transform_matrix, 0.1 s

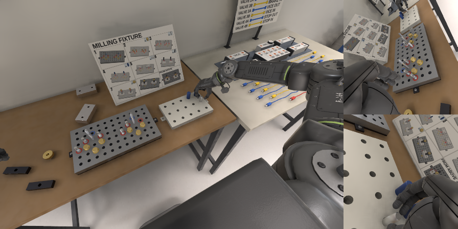R 516 -404 55, 0 0 -100, 76 65 0, 21, tips 12 23 104, 20 56 105, 5 56 105, -8 34 55, -18 32 50. L 429 337 210, 0 0 -100, -42 91 0, 81, tips 13 10 103, 18 -89 104, 3 -90 105, -11 -90 102, -24 -88 86. Base. Camera 120 -34 582, 55 -28 -79, -45 -89 0
right matrix: -0.648 0.761 -0.001 0.516 0.761 0.648 -0.002 -0.404 -0.001 -0.002 -1.000 0.055; gripper: 0.021; thumb: 0.012 0.023 0.104; index: 0.020 0.056 0.105; middle: 0.005 0.056 0.105; ring: -0.008 0.034 0.055; little: -0.018 0.032 0.050
left matrix: -0.907 -0.420 0.004 0.429 -0.420 0.907 0.003 0.337 -0.005 0.001 -1.000 0.210; gripper: 0.081; thumb: 0.013 0.010 0.103; index: 0.018 -0.089 0.104; middle: 0.003 -0.090 0.105; ring: -0.011 -0.090 0.102; little: -0.024 -0.088 0.086
base: 0.000 0.000 0.000

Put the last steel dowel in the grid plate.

right matrix: -0.648 0.761 -0.001 0.516 0.761 0.648 -0.002 -0.403 0.000 -0.002 -1.000 0.054; gripper: 0.012; thumb: 0.012 0.027 0.104; index: 0.020 0.052 0.105; middle: 0.005 0.051 0.105; ring: -0.008 0.034 0.054; little: -0.017 0.032 0.050
left matrix: -0.907 -0.420 0.004 0.429 -0.420 0.907 0.003 0.336 -0.005 0.001 -1.000 0.210
